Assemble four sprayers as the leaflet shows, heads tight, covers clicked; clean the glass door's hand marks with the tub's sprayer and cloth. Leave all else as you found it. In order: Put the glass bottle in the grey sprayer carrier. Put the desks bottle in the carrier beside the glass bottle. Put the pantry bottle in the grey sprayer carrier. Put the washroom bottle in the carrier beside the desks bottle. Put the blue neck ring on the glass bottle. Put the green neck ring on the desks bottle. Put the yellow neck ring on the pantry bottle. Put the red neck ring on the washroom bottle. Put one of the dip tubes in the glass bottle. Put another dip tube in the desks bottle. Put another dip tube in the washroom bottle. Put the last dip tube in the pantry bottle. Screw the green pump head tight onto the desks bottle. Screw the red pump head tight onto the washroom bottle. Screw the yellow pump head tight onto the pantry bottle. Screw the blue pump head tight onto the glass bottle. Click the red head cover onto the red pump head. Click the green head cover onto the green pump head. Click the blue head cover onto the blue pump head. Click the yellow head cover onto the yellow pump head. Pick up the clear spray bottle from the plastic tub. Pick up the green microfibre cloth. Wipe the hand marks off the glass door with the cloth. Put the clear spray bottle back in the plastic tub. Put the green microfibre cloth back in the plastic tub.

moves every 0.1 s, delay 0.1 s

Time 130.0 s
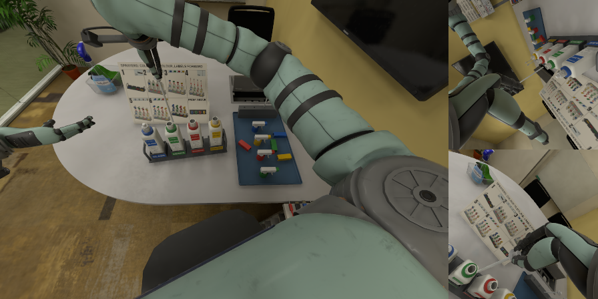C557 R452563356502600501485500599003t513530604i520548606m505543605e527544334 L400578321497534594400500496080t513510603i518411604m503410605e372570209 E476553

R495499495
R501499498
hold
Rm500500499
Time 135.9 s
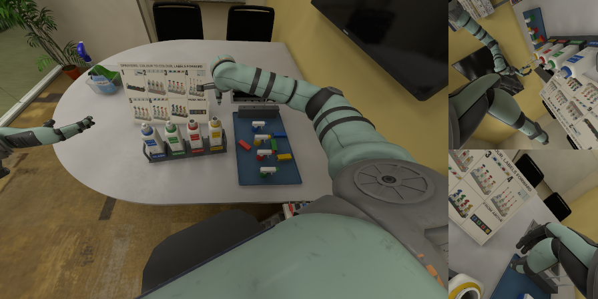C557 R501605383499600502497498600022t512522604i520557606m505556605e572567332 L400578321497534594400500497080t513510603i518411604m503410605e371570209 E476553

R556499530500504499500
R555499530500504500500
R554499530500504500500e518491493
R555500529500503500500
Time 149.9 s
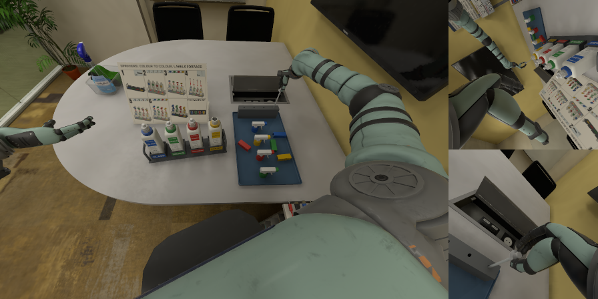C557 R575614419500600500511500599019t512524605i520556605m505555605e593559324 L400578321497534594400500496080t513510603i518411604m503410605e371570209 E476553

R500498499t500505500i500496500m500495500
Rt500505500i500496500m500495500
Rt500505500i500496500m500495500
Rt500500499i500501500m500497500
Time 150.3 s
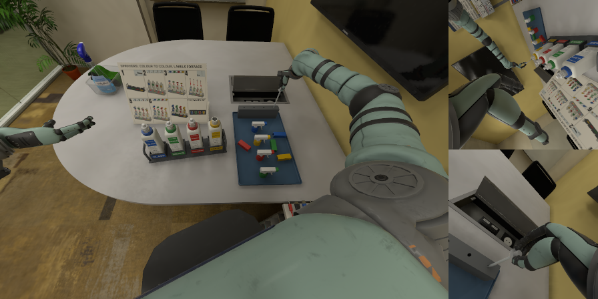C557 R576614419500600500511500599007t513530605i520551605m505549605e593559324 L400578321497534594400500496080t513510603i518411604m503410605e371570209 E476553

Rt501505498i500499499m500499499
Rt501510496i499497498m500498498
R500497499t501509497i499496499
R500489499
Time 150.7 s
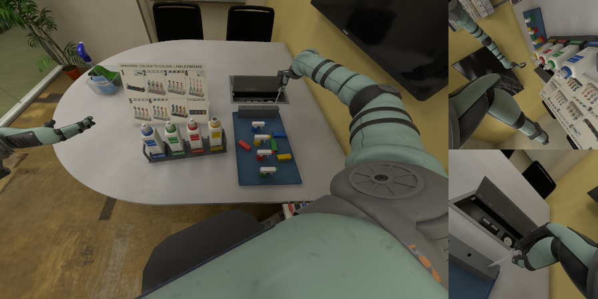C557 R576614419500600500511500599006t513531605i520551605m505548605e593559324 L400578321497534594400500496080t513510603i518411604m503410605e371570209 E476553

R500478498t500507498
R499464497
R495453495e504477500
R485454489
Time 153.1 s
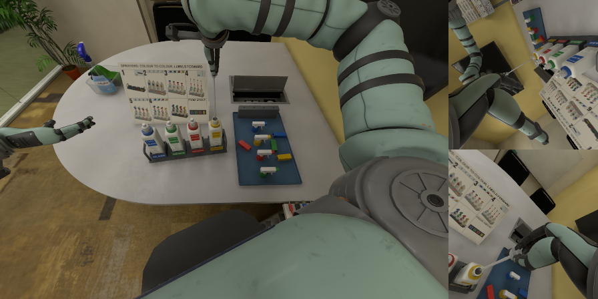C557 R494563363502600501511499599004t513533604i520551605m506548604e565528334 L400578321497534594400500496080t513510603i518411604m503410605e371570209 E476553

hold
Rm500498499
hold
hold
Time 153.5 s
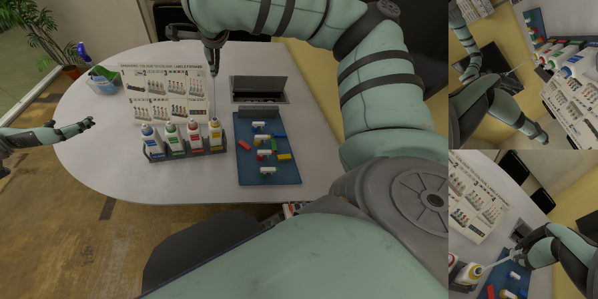C557 R494563363501600501511499599004t512533604i520551605m505548605e565528334 L400578321497534594400500496080t513510603i518411604m503410605e371570209 E476553

R502499500
hold
R502498499
hold
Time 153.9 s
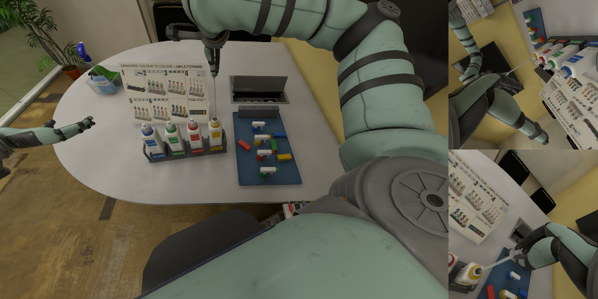C557 R494564363501600501511499599004t512533604i520551605m505548605e565528334 L400578321497534594400500496080t513510603i518411604m503410605e371570209 E476553

hold
R501499498501500500500
R501500497502500501500
R502500496
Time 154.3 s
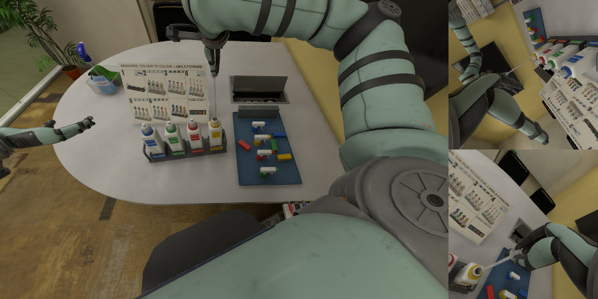C557 R494564363501600502511498599004t512533604i520551605m505548605e566528334 L400578321497534594400500496080t513510603i518411604m503410605e371570209 E476553

R502500497501500501500
R501500498501500501500
hold
hold
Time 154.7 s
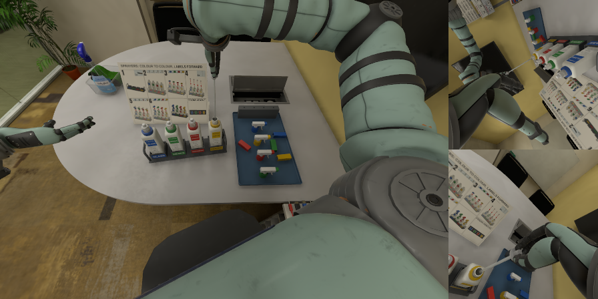C557 R494564362500600503511497599004t512533604i520551605m505548605e566528334 L400578321497534594400500496080t513510603i518411604m503410605e371570209 E476553

hold
R501501499
R502503499501500500500
R502506499
R501509499
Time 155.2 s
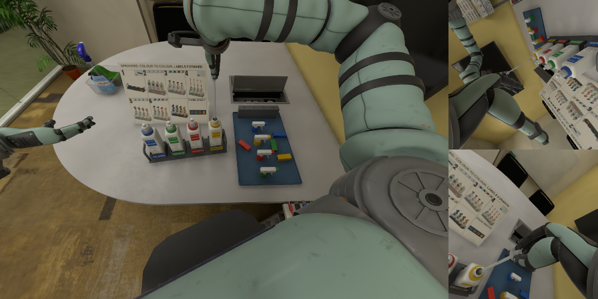C557 R494565362500600504511496599004t512533604i520551605m505548605e567529334 L400578321497534594400500496080t513510603i518411604m503410605e371570209 E476553

R501514499
R501521499
R501530499
R501537500
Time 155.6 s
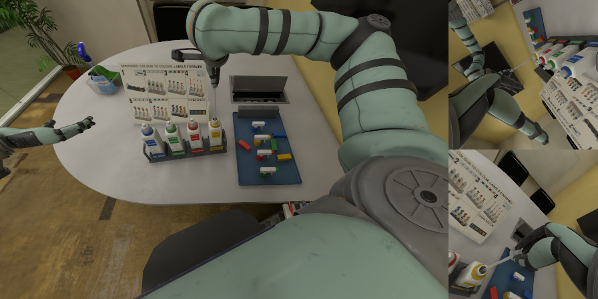C557 R494574362500600504511496599004t512533604i520551605m505548605e567533335 L400578321497534594400500496080t513510603i518411604m503410605e371570209 E476553

R501540500
R502541499
R502541499e500531501
R501541499
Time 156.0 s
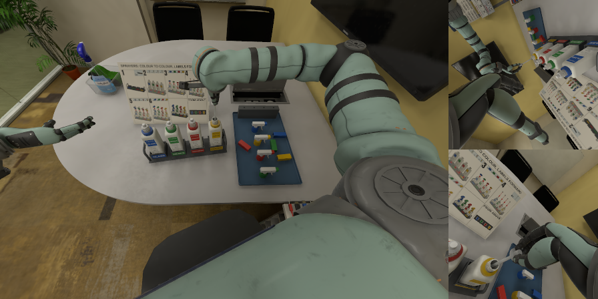C557 R494593362500600504511496599004t512533604i520551605m505548605e567543336 L400578321497534594400500496080t513510603i518411604m503410605e371570209 E476553

R501537499
R501532499t501506498i500494498m500497499
R501521499t501505498
R501509499t501504499i500496499m500498499
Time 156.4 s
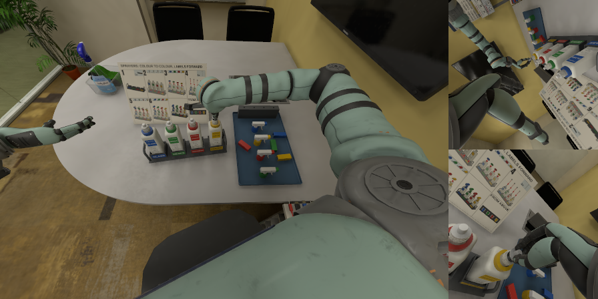C557 R494609362500600504511496599004t512532604i520551605m505548605e566555336 L400578321497534594400500496080t513510603i518411604m503410605e371570209 E476553

Rt500502500i499499500m500500499
Rt500501500i499501500m500501500
Rt500499500i499502500m500502500
Rt500498500i500503500m500503501
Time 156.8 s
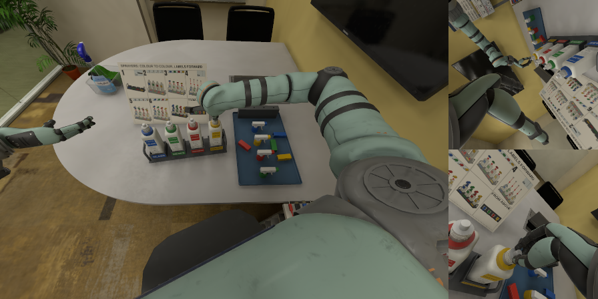C557 R494610362500600504511496599006t512531605i520552605m505548605e566557336 L400578321497534594400500496080t513510603i518411604m503410605e371570209 E476553

Rt500497500i500503500m500503500
Rt500493500i500506500m500506500
Rt500493500m500506500
Ri500502500
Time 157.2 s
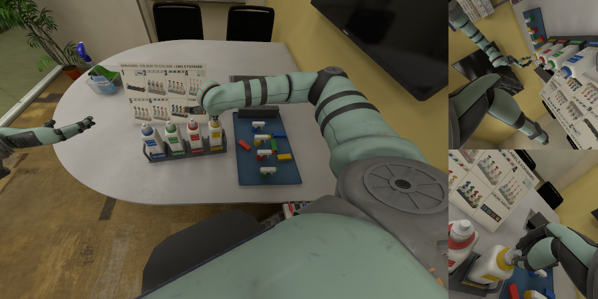C557 R494610362500600504511496599015t512527605i520556605m505553605e566557336 L400578321497534594400500496080t513510603i518411604m503410605e371570209 E476553

Ri500499500
R501499499
hold
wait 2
Re501509499
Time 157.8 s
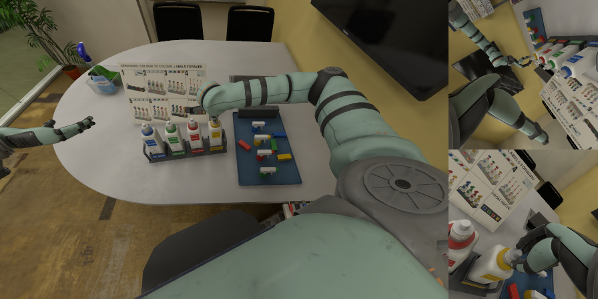C557 R494611362500600504511496599020t512523605i520556605m505556605e566557336 L400578321497534594400500496080t513510603i518411604m503410605e371570209 E476553

Re502526495
Re502538492
Re499541489
R501499499e496543487
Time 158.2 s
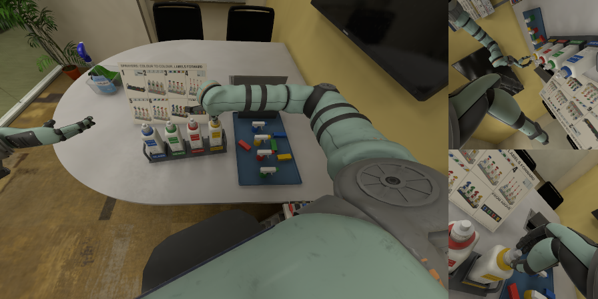C557 R494610362500600504511496599020t512523605i520556605m505556605e567566334 L400578321497534594400500496080t513510603i518411604m503410605e371570209 E476553

Re493543484
Re490543482
Re492529486
hold
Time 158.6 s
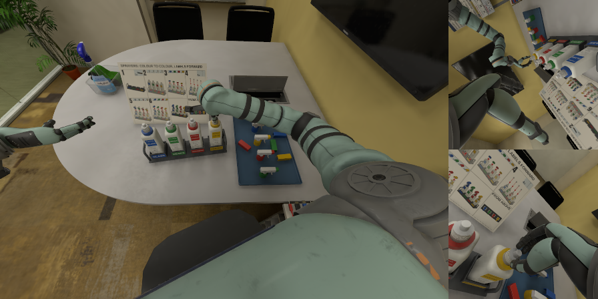C557 R494610362500600503511497599020t512523605i520556605m505556605e564584327 L400578321497534594400500496080t513510603i518411604m503410605e371570209 E476553

R501499499
hold
hold
R502493498500497500500 L506501506t500497501i500503501m500503500
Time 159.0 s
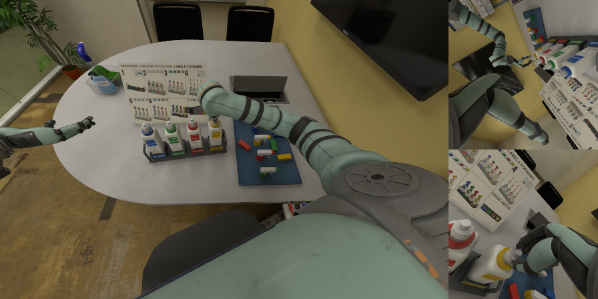C557 R494611362500600504511496599020t512523605i520556605m505556605e563587326 L400578321497534594400500496080t513510603i518411604m503410605e371570209 E476553

R505487497500494500500t501497500i500502500m500502500 L512505514501501500500t500495501i500505501m500505500
R511486493501487500500t501494500i500505500m500505500 L521511524502503500500m500505500
R517488489501478500500 L529518532502503500500t500495500i500504500m500505500
R522494487500471500500 L536524533502503500500t500490501i500505501
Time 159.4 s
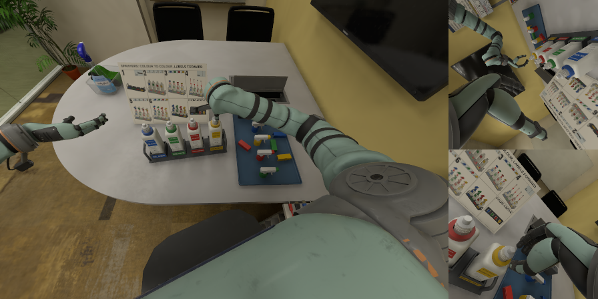C557 R497606360500600505495495600027t513520605i520559605m505559605e568585326 L407583330500532595400501499077t513506604i518416605m503415605e373574216 E476553

R524499484500467500500 L541528530503504501500t500498500i500501500e517524536
R524503483500465500500 L545534521503504501500
R523508483500465500500 L545539510502504500500
R522511484500465500500e540495473 L544542498502504500500
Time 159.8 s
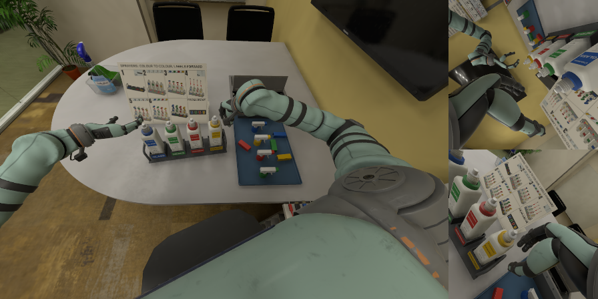C557 R507607353498600504447495585031t513517605i520561605m505561605e589582318 L424597342505529596400500505071t513502605i518418606m503418605e379585231 E476553

R521514485500465500500e533494475 L543543489503504500500
R520515485500465500500e529491478 L541543484502503500500
R521515486501465500500e522491482 L537542484502503500500
R521514486501465500500e516493486 L529538492
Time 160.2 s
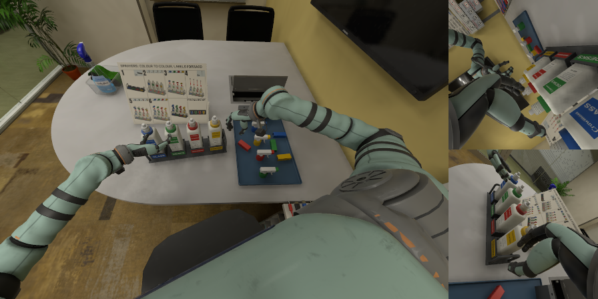C557 R516613347496600504411495546031t513517605i520561605m505561605e604579308 L443617338510526596401500511072t513503604i518418605m503418605e390600231 E476553

R520515486500465499500e510496491 L519534504501501500500
R520515486500465499500e505499494 L508524516
R520515486500465499500e501502497 L500514525500501500500
R520515485500465499500e498504500 L496506525
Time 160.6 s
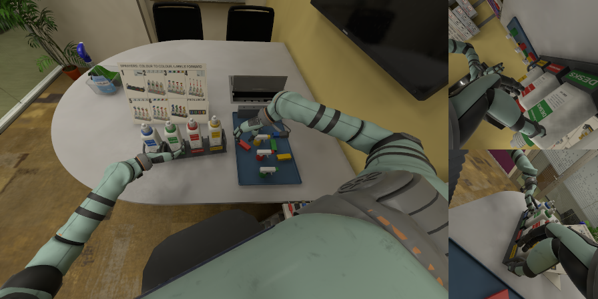C557 R525620341495600503400496493031t513517605i520561605m505561605e609577303 L450630342513524596401500513072t513503604i518418605m503418605e402610232 E476553

R520515485499465499500 L495501521
R520514485499464498500 L496499514
R520514485500464498500 L497497508t500497500i500503500m500503500
R520515484500465498500 L499498503t500491500i500508500m500508500
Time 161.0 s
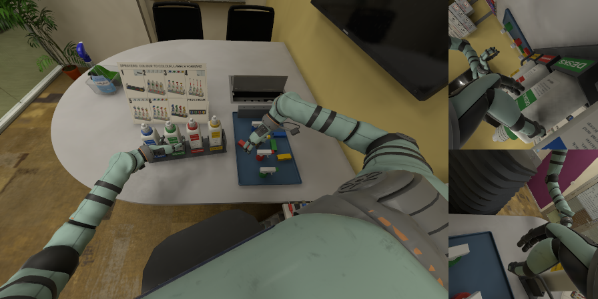C557 R534627334496600501418497443031t513517605i520561605m505561605e609578303 L449631350513524596401500514072t513503604i518418605m503418605e407610241 E476553

R519515484500465498500 Lt500488500i500512500m500512500
R519514485500465498500 Lt500488500i500511500m500512500
R520514485500465498500 L499498499t500501500i500499500m500512500
R519514485500466498500 Lt500486499i500507500m500502499
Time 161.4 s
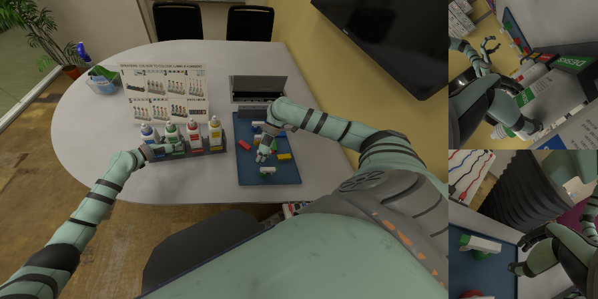C557 R543634328497600500459499409031t513517605i520561605m505561605e606578306 L449631351513524596401500513056t513496605i518426605m504427605e407609242 E476553

R517513487501469498500 Lt501471496i500515499m500505499
R513509489501476498500 L500499499t502458491i499524497m500508498
R508505492500485498500 L500500498t502462491m500511498
R504502496500493499500 L500500498t503462490i499526495m500515497
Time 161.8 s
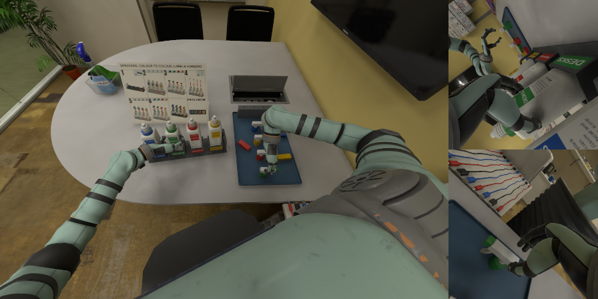C557 R549640323499600500499500400031t513517605i520561605m505561605e605579307 L449631351513524596401500513052t512492605i518427605m503427605e407609242 E476553

L500500499
hold
Lm501513498
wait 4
R499499499
hold
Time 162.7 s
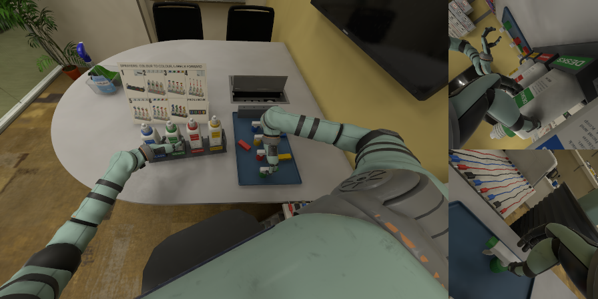C557 R550641323500600500503500400031t513517605i520561605m505561605e604579307 L449632351513524596401500513050t512492605i517429605m503429605e408609242 E476553

R499498498
hold
hold
R500505499500499500500
R500511499
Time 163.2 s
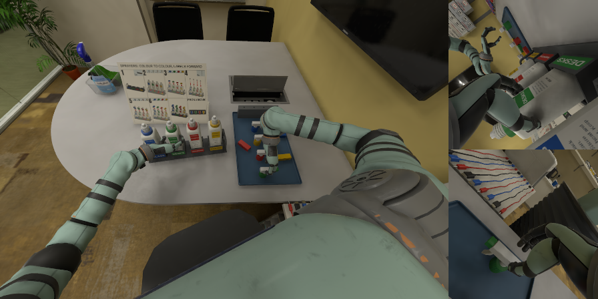C557 R550640323500600500503500400031t513517605i520561605m505561605e604580307 L449632351513524596401500513050t512492605i517429605m503429605e408609242 E476553

R499513499e494513497
R499512499t500504500i500497500m500497500e495513496
R500506499t500510500i500492500m500492500 Lt505463489i500524496
Rt500512500i500488500m500488500
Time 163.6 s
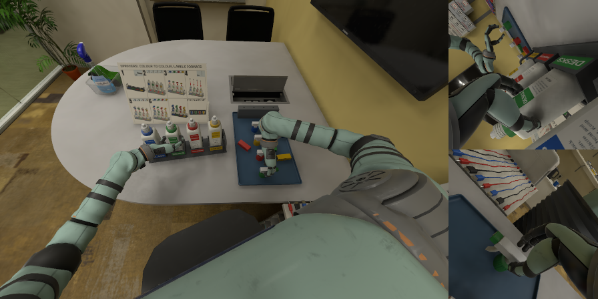C557 R550647323500600500504500400030t513518605i520561605m505561605e602584306 L449632351513524596401500513050t512492605i517429605m503429605e408610242 E476553

Rt500504499i500498499m500498499
R499499499t500508498i500497499m500497499
Rt501512496i499497498m500497498
R499497499t501511497i499495499
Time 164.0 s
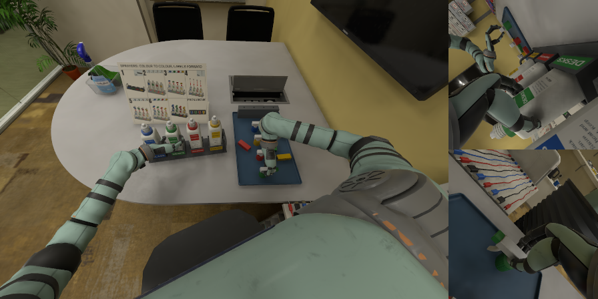C557 R550647323500600500504500400016t513525604i520554605m505554605e602585306 L449632351513524596401500513050t512492604i517429605m503429605e408609242 E476553

R496491500500501500500t501509497m500495498
R491483502500503500500
R480475505500508499500
R468469509500513500500
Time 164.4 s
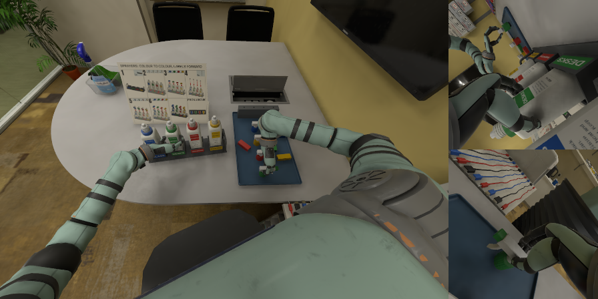C557 R548643323500600500502500400014t513528604i520554605m506554605e602583307 L449632351513524596401500513050t512492604i517429605m503429605e407609242 E476553

R459468512500517500500
R453468514500520500500
R451468514500521501500
R451468514500520501500
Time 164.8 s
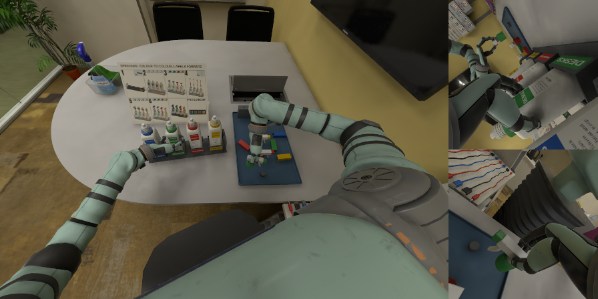C557 R531630329501600500477500403014t513528604i520554605m506554605e595579316 L449632351513524596401500513050t512492604i517429605m503429605e408609242 E476553

R451468515500520501500
R450468515500521501500e470497517
R450468515500521500500e468497516
R450467515501521501500
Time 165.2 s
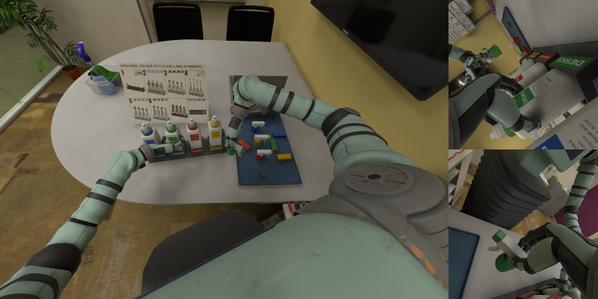C557 R509617336500600500448500415014t513528604i520554605m506554605e582577325 L449632351513524596401500513050t512492604i517429605m503429605e408609242 E476553

R450468514501521501500
R451468514500521501500
R451468515501521501500
R450470515501521501500
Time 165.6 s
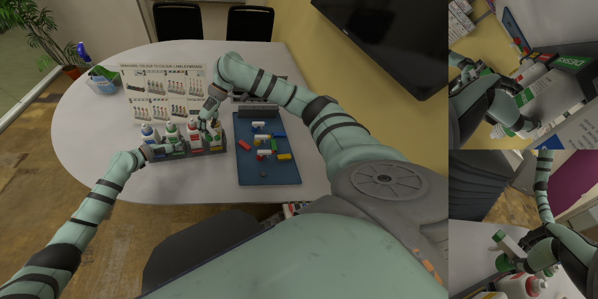C557 R489604341501600499426500432014t513528604i520554605m506554605e568572332 L449632351513524596401500513050t513492604i517429605m503429605e408609242 E476553

R448475515501521501500
R448482516501521501500
R450491515501520501500
R454499513501517501500
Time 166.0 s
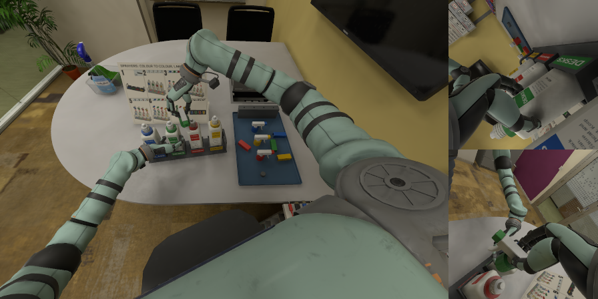C557 R464592350501600499407500463014t513528604i520554605m506554605e550565335 L449632351513524596401500513050t513492604i517429605m503429605e408609242 E476553

R467502510502512501500
R482504505502508501500
R493502502
hold
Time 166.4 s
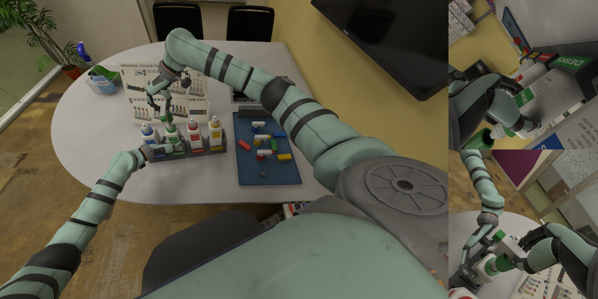C557 R450593354501600499402500480014t513528604i520554605m506554605e538563334 L449632351513524596401500513050t513492604i517429605m503429605e408609242 E476553

Rt500508498i500495498
hold
hold
hold
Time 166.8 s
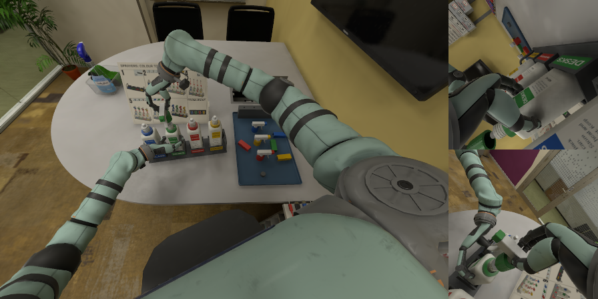C557 R448593354500600500402500482014t513527604i520553605m506554605e537564334 L449632351513524596401500513050t513492604i517429605m503429605e408609242 E476553

R501499499
hold
hold
R501500499501503500500
R501503498501505499500
